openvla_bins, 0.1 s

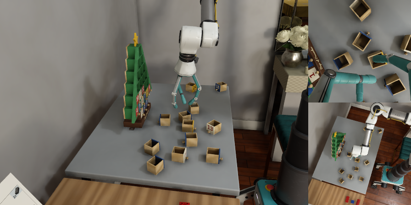R 115 -3 1122, -5 81 59, 41 55 -73, 58, tips 0 30 179, 33 18 199, -33 19 200. Camera 653, -5 -88 -47

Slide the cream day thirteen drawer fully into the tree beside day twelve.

135 132 126 131 110 104 84 128 128 128 128 128 128 128 128 128
